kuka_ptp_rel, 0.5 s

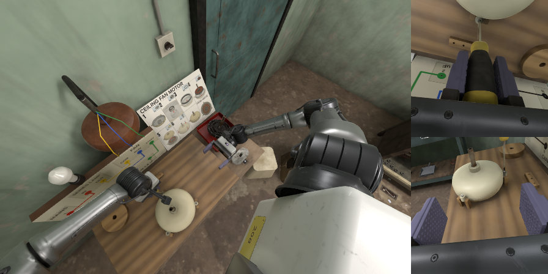R joints -20 60 -28 107 -24 47 -129, 278 -254 1002, 26 96 -9, 97 -26 0, 92. L joints 84 12 -119 101 -102 62 -93, 421 -3 1019, -1 0 -100, 12 99 0, 29. Torso joints 547. Base. Camera 193 -52 1675, 23 -37 -90, -85 -53 0

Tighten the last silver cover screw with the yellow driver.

R: PTP_REL {A1 0.05, A2 -0.02, A3 -0.03, A4 0.01, A5 -0.02, A6 -0.03, A7 0.03}
L: PTP_REL {A1 2.90, A2 -1.78, A3 -3.58, A4 0.11, A5 2.25, A6 -3.41, A7 -56.13}
L: GRIP(0.0)
